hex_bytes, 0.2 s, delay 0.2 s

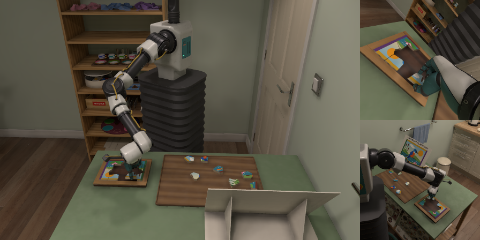R -239 849 1029, 0 100 2, -16 -2 99, 19, tips 14 22 124, 15 69 126, 7 44 66, -10 42 59, -22 41 53. Base. Camera 898, 0 48 88, 100 1 0

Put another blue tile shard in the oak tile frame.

8047F883B800800800F51800800800800800800800800800800800800800800800800800800
